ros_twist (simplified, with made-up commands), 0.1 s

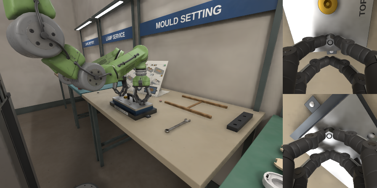R 483 -90 70, 0 0 -100, -78 62 0, 6, tips 19 -12 146, 18 11 146, -18 4 145, -18 -5 145. L 471 137 70, 0 0 -100, -100 9 0, 6, tips 19 11 146, 18 -11 146, -18 -5 145, -18 5 145. Base. Camera 62 -655 325, 57 77 -29, 80 -60 -3

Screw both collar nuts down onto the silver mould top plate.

right_twist: {linear: {x: 0.012, y: -0.012, z: 0.001}, angular: {x: 0.04, y: 0.03, z: -0.79}}
right_gripper: {position: 0.000}
right_thumb: {thumb_x: 0.000, thumb_y: 0.000, thumb_z: 0.000}
right_index: {index_x: 0.000, index_y: 0.000, index_z: 0.000}
right_middle: {middle_x: 0.000, middle_y: 0.000, middle_z: 0.000}
right_ring: {ring_x: 0.000, ring_y: 0.000, ring_z: 0.000}
left_twist: {linear: {x: 0.009, y: 0.001, z: 0.000}, angular: {x: -0.06, y: -0.06, z: -0.79}}
left_gripper: {position: 0.000}
left_thumb: {thumb_x: 0.000, thumb_y: 0.000, thumb_z: 0.000}
left_index: {index_x: 0.000, index_y: 0.000, index_z: 0.000}
left_middle: {middle_x: 0.000, middle_y: 0.000, middle_z: 0.000}
left_ring: {ring_x: 0.000, ring_y: 0.000, ring_z: 0.000}
cmd_vel: {linear: {x: 0.000, y: 0.000}, angular: {z: 0.00}}
